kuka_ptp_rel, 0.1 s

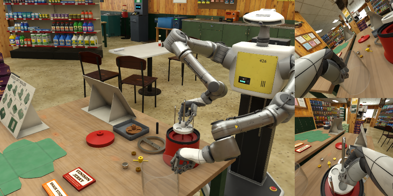R joints 104 39 -108 108 -108 95 12, 587 -167 215, 53 -2 -85, -3 -100 1, 9, tips 16 32 134, 17 67 135, 7 49 68, -11 46 60. L joints 73 17 -54 35 115 -48 -62, 834 -32 135, 12 -34 -93, -32 87 -36, 0, tips 17 -43 133, 26 -58 135, 7 -56 135, -11 -47 60. Torso joints 682. Base. Camera 1569 411 794, -72 -59 -37, -64 77 0

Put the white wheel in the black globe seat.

R: PTP_REL {A1 -1.03, A2 -0.72, A3 -0.36, A4 -0.58, A5 -0.81, A6 -0.31, A7 0.56}
R: GRIP(0.0)
L: PTP_REL {A1 0.02, A2 -0.04, A3 0.03, A4 -0.09, A5 0.00, A6 -0.03, A7 -0.05}
